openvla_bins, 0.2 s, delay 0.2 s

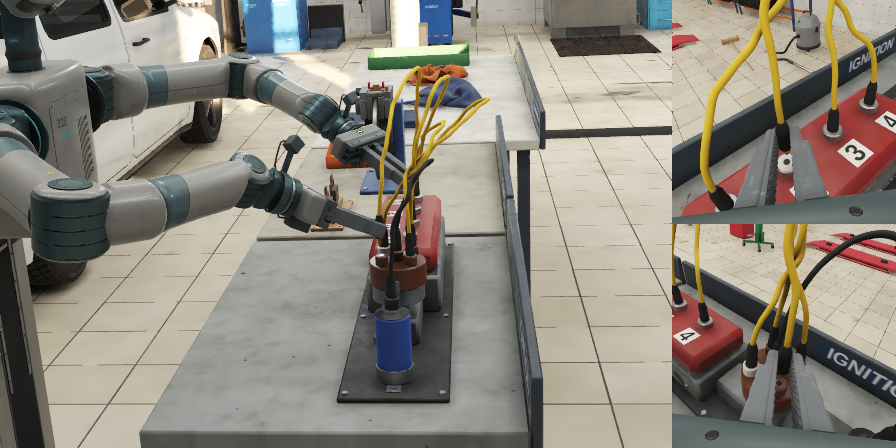R 66 7 1752, 83 29 48, 42 25 -87, 14. L 150 -88 2121, 71 58 -40, -63 27 -73, 14. Base. Camera 766, -6 -95 -30

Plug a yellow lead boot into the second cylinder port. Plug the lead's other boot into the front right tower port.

128 130 129 129 129 126 1 128 130 129 126 128 127 1 128 128 128
